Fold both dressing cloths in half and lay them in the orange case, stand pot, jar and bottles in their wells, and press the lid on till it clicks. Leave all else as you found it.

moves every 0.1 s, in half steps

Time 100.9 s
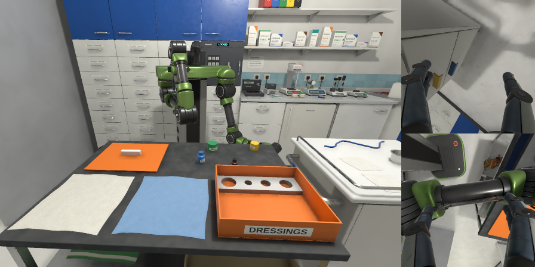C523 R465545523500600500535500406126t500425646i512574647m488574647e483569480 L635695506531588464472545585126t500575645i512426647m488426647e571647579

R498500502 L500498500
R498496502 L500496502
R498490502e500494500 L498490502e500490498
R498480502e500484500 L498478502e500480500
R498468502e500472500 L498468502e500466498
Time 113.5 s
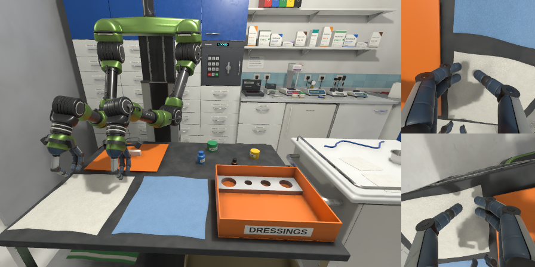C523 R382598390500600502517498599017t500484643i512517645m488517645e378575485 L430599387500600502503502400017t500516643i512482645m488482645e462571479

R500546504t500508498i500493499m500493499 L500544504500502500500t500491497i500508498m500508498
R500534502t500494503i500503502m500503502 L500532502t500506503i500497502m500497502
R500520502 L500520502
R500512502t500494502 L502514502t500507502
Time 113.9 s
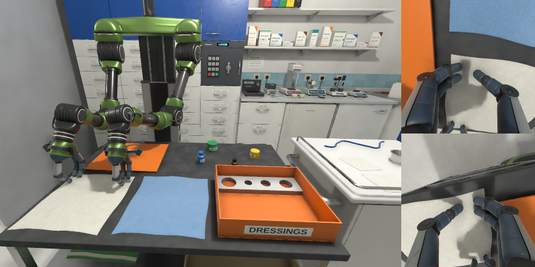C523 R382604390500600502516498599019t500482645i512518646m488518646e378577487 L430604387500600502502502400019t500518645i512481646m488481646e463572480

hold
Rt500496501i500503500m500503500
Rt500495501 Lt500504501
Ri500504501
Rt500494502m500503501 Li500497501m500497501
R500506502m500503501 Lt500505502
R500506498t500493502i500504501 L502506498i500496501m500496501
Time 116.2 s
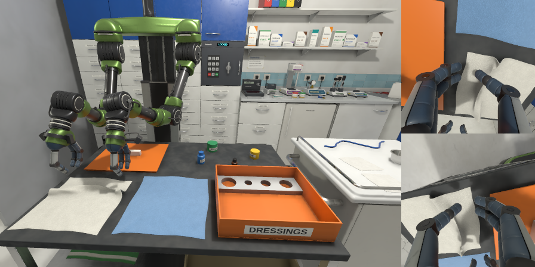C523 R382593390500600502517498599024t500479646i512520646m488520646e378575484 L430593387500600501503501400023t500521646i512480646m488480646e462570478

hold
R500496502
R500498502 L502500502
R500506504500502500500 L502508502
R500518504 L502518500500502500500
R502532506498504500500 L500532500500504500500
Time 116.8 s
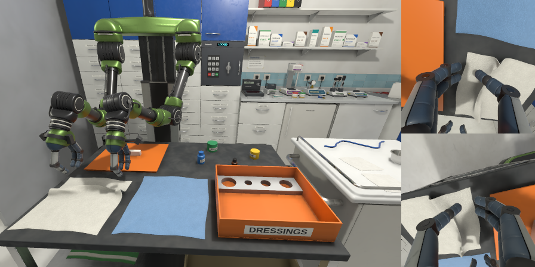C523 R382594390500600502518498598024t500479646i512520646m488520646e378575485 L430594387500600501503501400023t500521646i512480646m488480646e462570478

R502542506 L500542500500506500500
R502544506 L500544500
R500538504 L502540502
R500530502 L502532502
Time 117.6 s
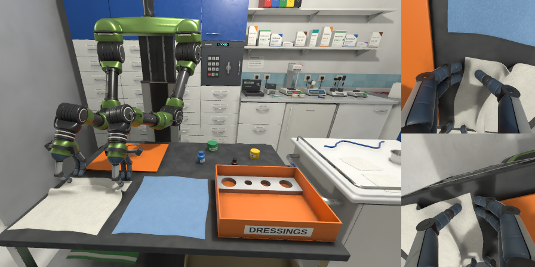C523 R382604391500600500519500598023t500480645i512520646m488520646e378577489 L430604387500600501500501400023t500521645i512480646m488480646e463572480

hold
hold
Rt500504500i500495500m500495500 Lt500496500i500504500m500504500
Rt500503501
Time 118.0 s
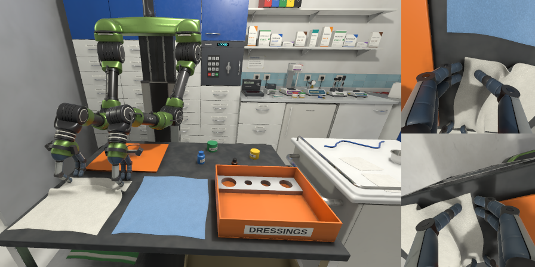C523 R382604390500600500519500598021t500480645i512518647m488518647e378578489 L430604387500600501500501400020t500520645i512482646m488482646e463572480

Rt500503501i500495500m500495500 Lt500496500i500504500m500504500
Rt500498500i500495500m500495500 Lt500501500i500504500m500504500
Ri500495500m500495500 L500508506502500500500i500504500m500504500
Ri500495500m500495500 Li500504500m500504500
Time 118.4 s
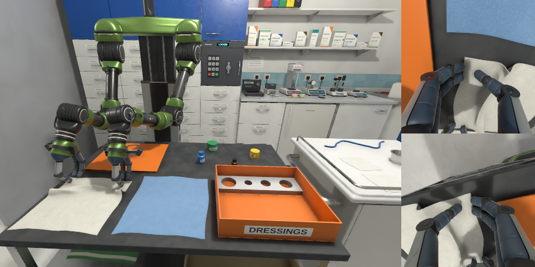C523 R382604391500600500519500598016t500480645i512512647m488513647e378578489 L430604387500600501500501400016t500520645i512487646m488487646e463572480

Ri500495500m500495500 Li500505500m500505500
Rt500499501i500495500m500495500 Lt500501500
Rt500499501i500495500m500494500 Li500505500m500505500
Ri500495500 Lt500501501i500505500m500505500
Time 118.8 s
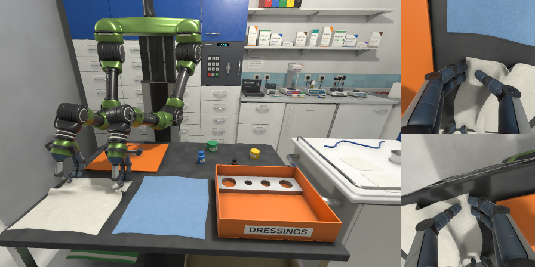C523 R382604391500600500519500598013t500479645i512507647m488511648e378578489 L430604387500600501500501400012t500521645i512492647m488491647e463572480

Ri500495500m500493499 Lt500502501i500505500m500505500
Ri500495500m500492499 Li500505500m500506500
Ri500496500 Li500505500m500505500
Rm500492499 Li500505500m500506500
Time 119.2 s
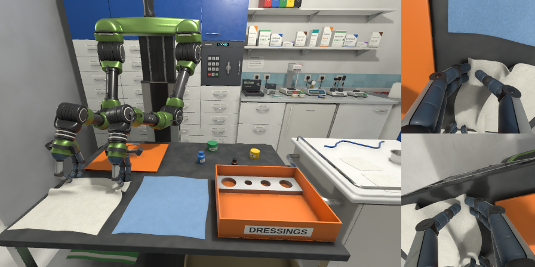C523 R382604391501600501519499598011t500478646i512502647m488509648e378577489 L430604387500600501500501400008t500522645i512497647m488495647e463572480

Rm500491499 Lt500489497i500508496m500509496
Rt500506498i500496498m500492497 Lt500477491i500515491m500517491
Rt500518493i500487493m500484492 Lt500469484i500520487m500521486
R500510498500500500500t500527487i500480488m500476486 Lt500475487i500517490m500517489
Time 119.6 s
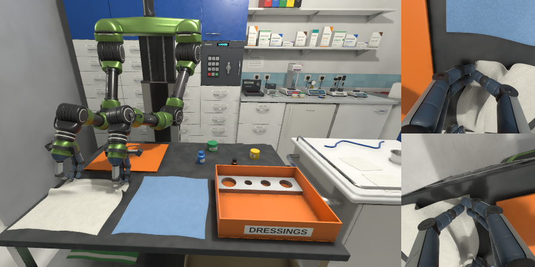C523 R382604391501600501519499598000t500487643i512495644m488501645e378577488 L430605386500600501500501400000t500514642i512504643m488503644e463572480

Rt500524487i500481488m500478487 Lt500477488
Ri500484490m500482490
Rt500517491m500487493
hold
Rt500517491m500487492
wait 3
R500496502 L500498504
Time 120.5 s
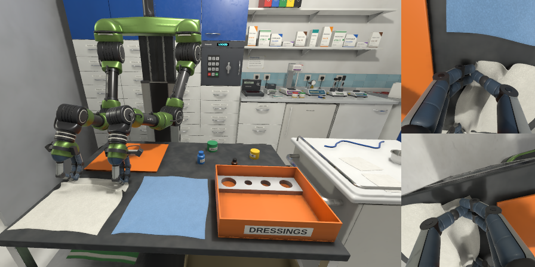C523 R382605391501600501519499598000t500491640i512493643m488495642e378578489 L430605387500600501500501400000t500514642i512504643m488503644e463572480

R500492500 L500494502
R500484496 L500488498500498500500
R500476494 L500476494498498500500
R500460488498498500500 L500460488496498500500
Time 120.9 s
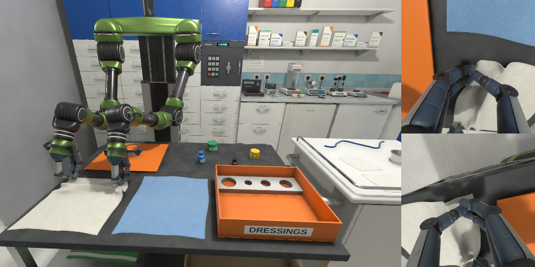C523 R382602390501600501519499598000t500492640i512493643m488495642e378577488 L430602386500600501501501400000t500513642i512504643m488503644e463572480

R497444482496500502500t500495505i500507504m500505504 L499442482496496500500
R497424472494500502500 L499424472494496500500
R497408466492502500500t500497504i500509503m500508504 L497408464492496500500
R497392458490502500500t500501501m500506501 L497390458492496500500
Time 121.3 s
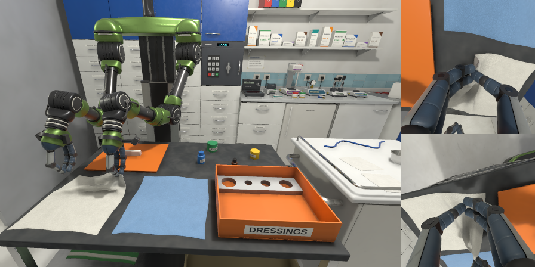C523 R381589385500600497519503598000t500487645i512501647m488501646e378573482 L430589381500600497503497400000t500513642i512504643m488503644e461568475

R497378454490504500500t500504500i500504500 L497378454490496502500
R497400462492504502500t500505500m500502500 L497402464492496502500
Rt500504500 L499442480
R500480496498500500500t500503500
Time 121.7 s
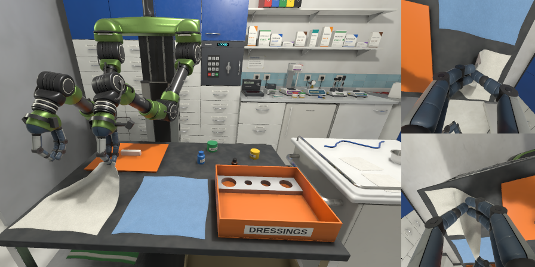C523 R381575378499600493521507598000t500492645i512504647m488504646e379567473 L429575375499600493505493400000t500513642i512504643m488503644e458560467

Rt500511494i500491496m500491496
Rt500521488i500482491m500482491
Rt500523485i500481489m500481489
Rt500515491i500487493m500487493
Rt500507496i500493497m500493497
R502500504t500505497i500496497m500496497 L502502504
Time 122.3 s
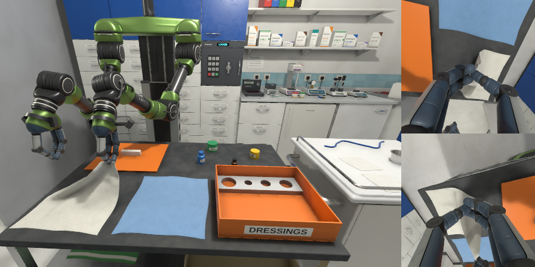C523 R381574378500600493520507598000t500496643i512500645m488500645e379567473 L429574375499600493505493400000t500513642i512504643m488503644e458560467

R502506510502498500500t500497500i500505500m500505500 L502512510
R503516520t500486501i500516501m500516501 L501528520502500500500
R505530534504494500500t500482502i500520502m500520502 L501550532504500500500
R507540544506492500500i500516502m500516502 L501566540504500500500
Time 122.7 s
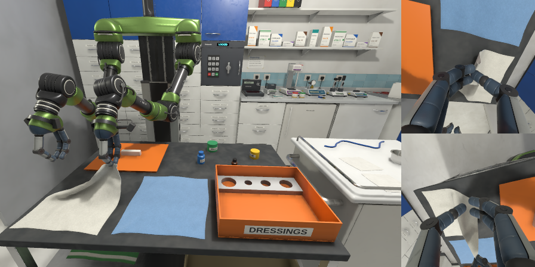C523 R381577381500600494519506598011t500485644i512513646m488513646e379568475 L429579377499600494505494400000t500513642i512504643m488503644e459563470

R507546550508492500500i500508501m500508501 L501576546506498500500
R507548550508492500500t500498501 L501578546
R507548546506492500500 L503576544506498500500
R507544538504492500500 L503568538
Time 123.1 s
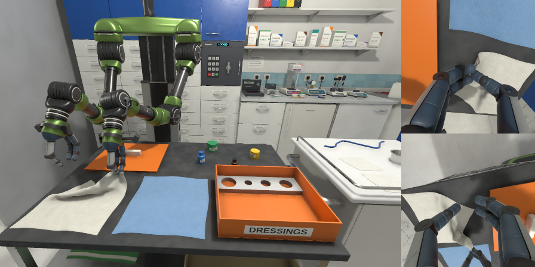C523 R382585389500600498514502599026t500478645i512521647m488521647e378574482 L429592384499600497506497400000t500513642i512504643m488503644e461569477

R505538526504496500500t500501500i500499499m500499499 L503560532504500500500
R502530516m500499500 L503548526504500500500
R502520508 L501534518
R502512504 L500522512
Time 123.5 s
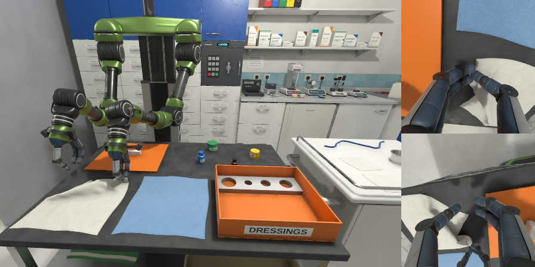C523 R382591393500600500512500599024t500478645i512520646m488520647e378576486 L430601389500600500506500400000t500513642i512504643m488503644e463573482

hold
hold
hold
R508500498500506500500 L504496502500500506500
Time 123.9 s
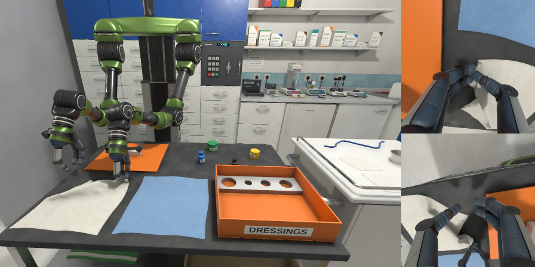C523 R383592393500600500512500599024t500478645i512520646m488520647e378576486 L430603390499600500506500400000t500513642i512504643m488503644e463573483

R520502491500514500500 L506496502502500516500
R538506483500526500500 L510492500503500532500
R553508476500538500500 L512492498501500542500
R565510472500546500500 L510492498501500540500
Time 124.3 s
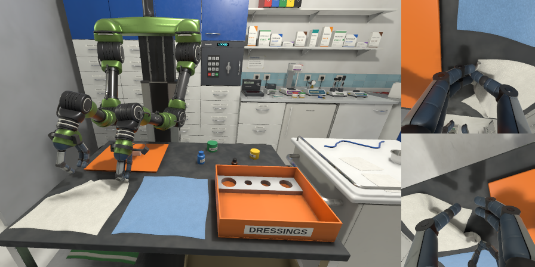C523 R389593389501600501528499596024t500478645i512520646m488520647e381575484 L430602389482598501506502400000t500513642i512504643m488503644e467575483

R569510470500550500500 L508494500501500532500
R563518472500546500500 L504494502501500520500
R553524476500538500500
R536534485500526500500
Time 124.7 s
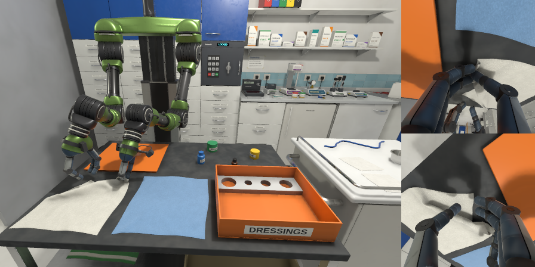C523 R400597384501600501552499585024t500478645i512520646m488520647e387570479 L431601389470596501505503400000t500513642i512504644m488503644e470576484

R520540493
R508538498500506500500
R502532502
R500522502
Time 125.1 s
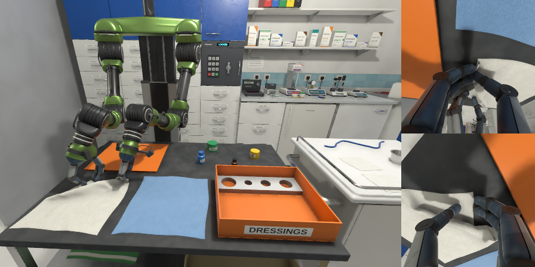C523 R401603384501600501555498583024t500478645i512520646m488520647e389570478 L431601389470596501505503400000t500513642i512504644m488503644e470576484

R500514502
hold
hold
L500500500
Rt500499501
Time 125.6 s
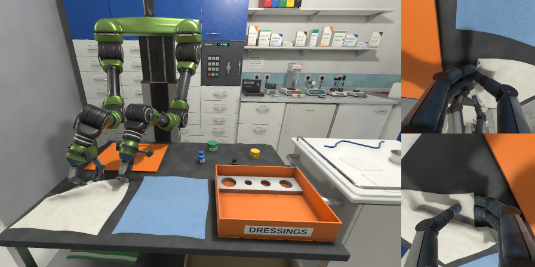C523 R401604384501600500556499583023t500479645i512520646m488520647e389570479 L431601389470596501505503400000t500513642i512504644m488503644e470576484

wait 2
Rt500504501i500496501m500494500
hold
Rt500504500i500496500m500494499
Rt500499500i500494500m500494500
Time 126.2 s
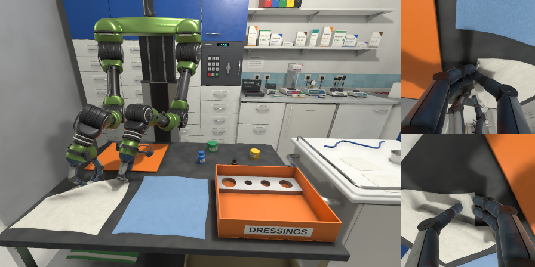C523 R401604383501600500556500583017t500481646i512516647m488515647e389570479 L431601389471596501505503400000t500513642i512504644m488503644e470576484

Ri500494500m500495500
Ri500495500m500495500
Ri500494500m500494500
Ri500494500m500494500
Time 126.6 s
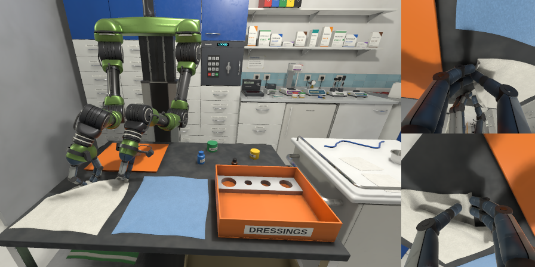C523 R401604383501600500556500583012t500480645i512510647m488509647e389570479 L431601389470596501505503400000t500513642i512504644m488503644e470576484

Ri500494500m500494500
Ri500494499m500494499
Ri500493499
Rt500506498i500495498m500496498
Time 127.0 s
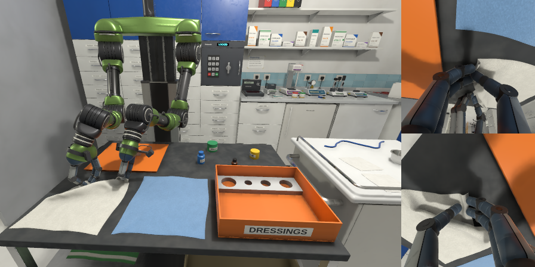C523 R401604384501600500556500583006t500480645i512504647m488502646e389570479 L431601389470596501505503400000t500513642i512504644m488503644e470576484

Rt500517493i500488494m500489494
Rt500527487i500482489m500481489
Rt500525487i500482489m500482489
hold
Ri500484490
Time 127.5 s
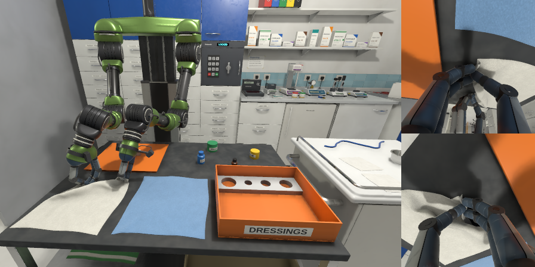C523 R401604383501600501556499583000t500487642i512498644m488497644e389570479 L431601389470596501505503400000t500513642i512504644m488503644e470576484

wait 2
R500498504 L500498502
R500494504 L500496502
R496486504500498500500 L500490500500500498500
R492476502500494500500 L500486500500500496500
R480466503498486500500 L498480496500500490500
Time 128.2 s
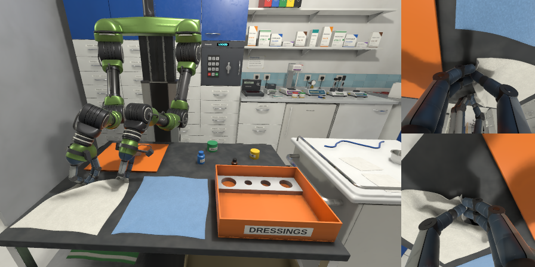C523 R401603384501600501554499584000t500487642i512498644m488497644e389570479 L431600389471596501506503400000t500513642i512504644m488503644e470576484

R470460505498476500500 L496474492498500484500
R454456505498466500500 L494468488497498478500
R444452506498458502500 L492460484497498472500
R440446500496456502500 L491450478495496470500
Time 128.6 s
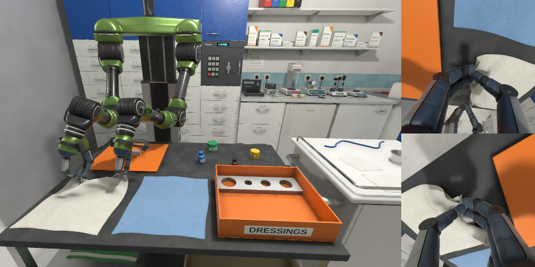C523 R394596384500600500539500592000t500487642i512498644m488497644e385571480 L431595387482598500506501400000t500513642i512504644m488503644e466573480

R442436494494458502500 L491438470495496472500
R449422481492466500500 L495426464493496476500
R457408471492476500500 L497410458491496482500
R469392461490486500500 L501394452490496488500
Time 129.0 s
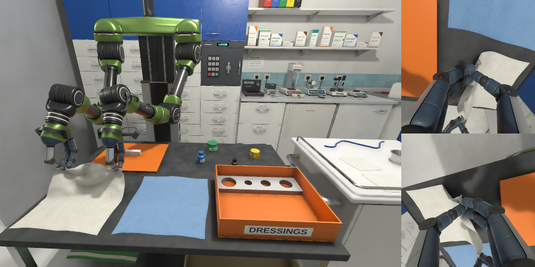C523 R385584381500600496518504598000t500488642i512498644m488497644e380570476 L430584381497600496509497400000t500513642i512504644m488503644e460565472

R479380455488494502500 L501380448488496494500
R487368450486500500500 L501368448486496498500
R493360452486504500500 L501360450484496500500
R495352452484506500500 L503354454484494502500
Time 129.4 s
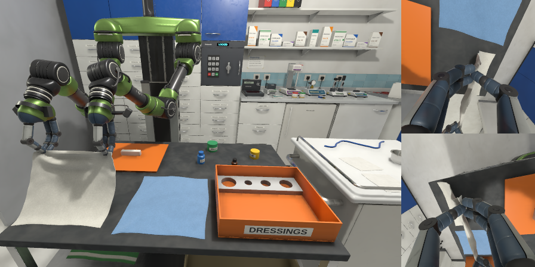C523 R382562372500599489516511598000t500488642i512498644m488497644e379560466 L429562371500599489511489401000t500513642i512504644m488503644e456554463

R499352456484506500500 L505352456484494502500
R511360460484506500500 L517360460484494500500
R529376465486504500500 L533374465486496500500
R555400470490504500500 L559400470
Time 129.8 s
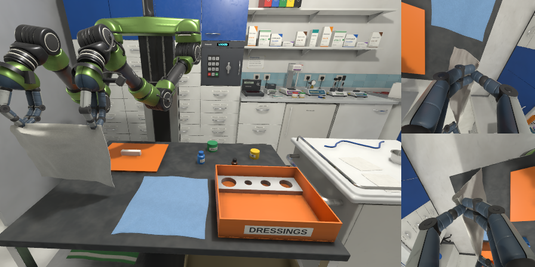C523 R383538365500598480519520596000t500488642i512498644m488497644e382547455 L431538363499598480514480403000t500513642i512504644m488503644e454542454

R581424476 L585426476494498500500m500517490
R608454483 L612456481498498500500
R622478487502502500500 L628478486502498500500
R620494493 L624492491
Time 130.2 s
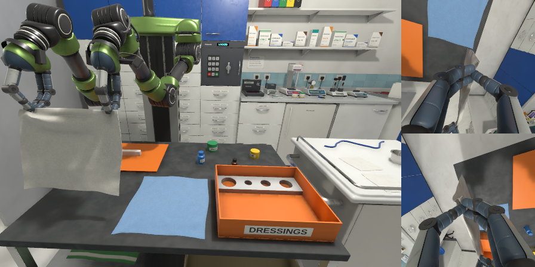C523 R399528361500598478520521596000t500488642i512498644m488497644e391537451 L447529359499598478515478403000t500513642i512504644m488503644e462538449

R604498495 L608498493504500500500
R576502498502500500500 L580502498
R550502499 L556500500
R526502501 L532500501
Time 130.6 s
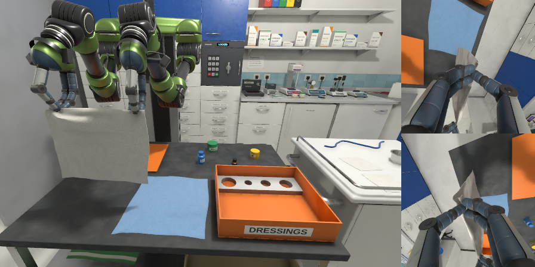C523 R415528360500598480520520596000t500488642i512498644m488497644e399533451 L462528358499598480514480403000t500513642i512504644m488503644e470538447

hold
hold
hold
hold
